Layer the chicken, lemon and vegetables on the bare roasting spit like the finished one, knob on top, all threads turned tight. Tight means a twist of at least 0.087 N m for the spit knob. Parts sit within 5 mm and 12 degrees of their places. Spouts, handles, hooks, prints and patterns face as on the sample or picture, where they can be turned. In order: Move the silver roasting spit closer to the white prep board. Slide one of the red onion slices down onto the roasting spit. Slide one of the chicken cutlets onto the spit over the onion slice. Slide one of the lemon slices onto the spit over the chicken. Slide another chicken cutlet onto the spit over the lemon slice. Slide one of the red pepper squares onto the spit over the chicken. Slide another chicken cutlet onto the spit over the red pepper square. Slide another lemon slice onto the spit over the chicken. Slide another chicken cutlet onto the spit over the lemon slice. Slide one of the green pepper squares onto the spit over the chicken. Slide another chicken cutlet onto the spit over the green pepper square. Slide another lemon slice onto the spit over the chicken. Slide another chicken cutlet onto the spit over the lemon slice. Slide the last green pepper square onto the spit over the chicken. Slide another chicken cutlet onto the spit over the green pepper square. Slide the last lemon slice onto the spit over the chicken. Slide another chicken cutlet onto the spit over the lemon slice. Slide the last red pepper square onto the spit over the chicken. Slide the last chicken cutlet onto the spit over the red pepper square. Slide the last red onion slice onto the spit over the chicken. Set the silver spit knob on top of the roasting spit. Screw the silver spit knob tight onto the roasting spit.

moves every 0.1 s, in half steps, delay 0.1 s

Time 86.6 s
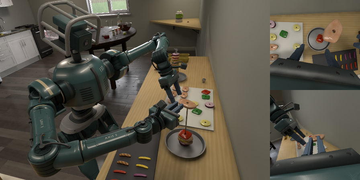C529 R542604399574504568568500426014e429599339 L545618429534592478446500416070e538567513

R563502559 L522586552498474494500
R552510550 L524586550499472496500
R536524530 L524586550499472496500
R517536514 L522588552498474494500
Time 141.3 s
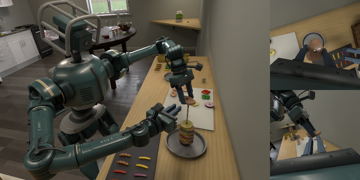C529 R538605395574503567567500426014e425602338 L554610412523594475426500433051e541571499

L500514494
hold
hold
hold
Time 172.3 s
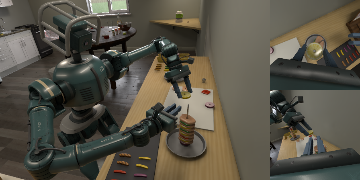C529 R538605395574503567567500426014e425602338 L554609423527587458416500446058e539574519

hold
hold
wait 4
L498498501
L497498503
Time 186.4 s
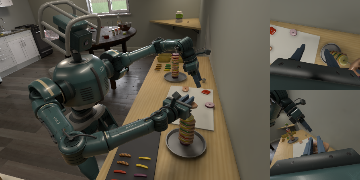C529 R557607412574504568568500426014e445604350 L580611452537592487467500406066e538578526

R503544500e501526507 L550554581499468496500e482520547
R502566499 L550558578499470496500
R503578500 L550560578500470497500
R502574499 L549560577500468497500
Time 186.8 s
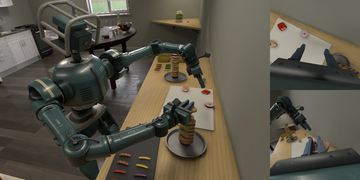C529 R557617412574503568568500426014e446612353 L592625472542591497493500400066e533585538

R502564499 L550560578500468497500
R502552499 L550560578500470497500
R502544499 L550560581502470496500
R502530499 L547558578502470496500
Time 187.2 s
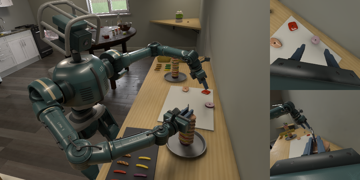C529 R557625412574502568568499426014e445618355 L602637490544589508517500401066e530589543

L550560578502468496500
L551562580502468496500
L549560577500470497500
L549560577500470497500e508508488
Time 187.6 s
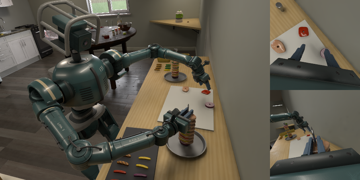C529 R557625412574502568568499426014e445618356 L612650508543588519540500408066e530592543

L549562577502468496500e515506480
L546558574502470496500
L541550565502474496500
L530538548502480499500
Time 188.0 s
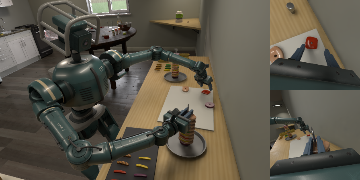C529 R557625412574502568568499426014e445618355 L621662524540587529559500419066e534595538

L520524527502488499500
L510512512
hold
hold
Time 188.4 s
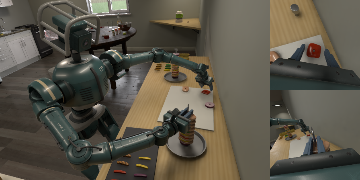C529 R557625412574502568568499426014e445618355 L623665528539586532563500423066e535596535

L503504497
hold
hold
hold
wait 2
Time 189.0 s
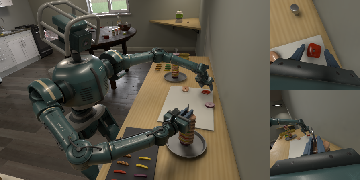C529 R557625412574502568568499426014e445618355 L623665528539586532563500422066e535596535

L504504499
L506506498
hold
hold
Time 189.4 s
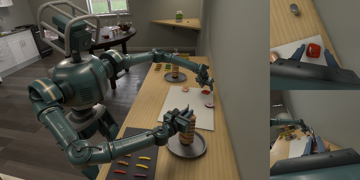C529 R557625412574502568568499426014e445618355 L624666528539586532563500422066e535597534

hold
L501518502501498502497
L501532502
L502534499500500500497
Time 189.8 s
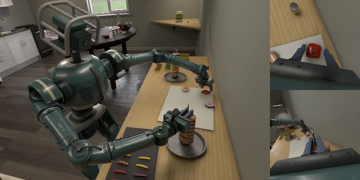C529 R557625412574502568568499426014e445618355 L624669528539586533564500423063e536598533

L503526497
L503514500498500501497
hold
L502504499
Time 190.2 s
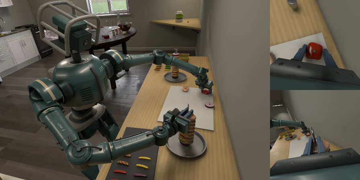C529 R557625412574502568568499426014e445618355 L624671528539587532564500423057e536599533

hold
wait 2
L503504500500500500497
hold
hold
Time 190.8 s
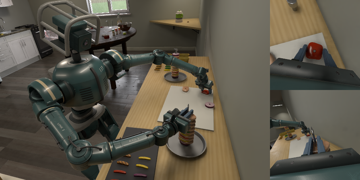C529 R557625412574502568568499426014e445618355 L624672528539587532564500423054e536599533

L502504499500500500497
hold
hold
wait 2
R502508499 L503482497
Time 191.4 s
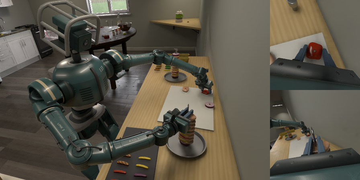C529 R557625412574502568568499426014e445618355 L623672528539586532564500423052e536599533

R498488494 L499460493501502502500
R483468483 L485452476501510502500
R467450470 L470452458500520500500
R450448456 L457450439500528500500
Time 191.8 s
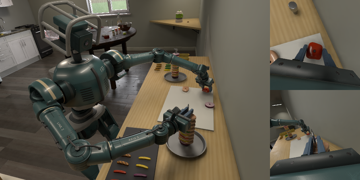C529 R555620410574503567567500426014e442613350 L622664524540587530559500420052e533595539

R439446446 L452450428500532500500
R439450446 L449450423500532500500
R446454451e442462462 L447450424500534500500
R460466465 L447450422500534500500
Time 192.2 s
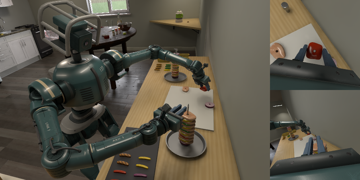C529 R542609399574504567567500426014e429604340 L611652508546586520539500408052e529592546

R476480478 L447452422500534500500
R489492491 L447454422498534501500
L446456423500532503500
L443456420500534500500e502486493
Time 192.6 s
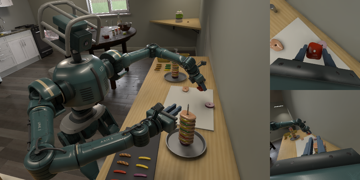C529 R538605395574503567567500426014e425602338 L600642491550586507514500401052e528591547

L443456417500534500500e507482489
L444456421500532500500
L443458420501534502500
L442458418498534501500
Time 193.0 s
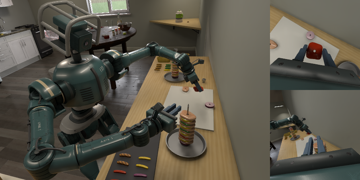C529 R538605395574503567567500426014e425602338 L587632473550586495489500401052e530587544

L442460418498534501500
L442462418500534500500
L443462420500534500500
L442462418500534500500e519476458
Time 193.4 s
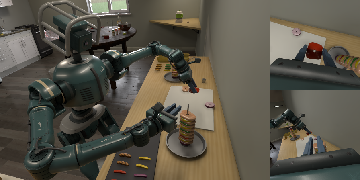C529 R538605395574503567567500426014e425602338 L575623455547586482464500407052e534584537

L439462418500534500500e518470453
L440464420500532500500
L440466420501532502500
L444468424500532503500
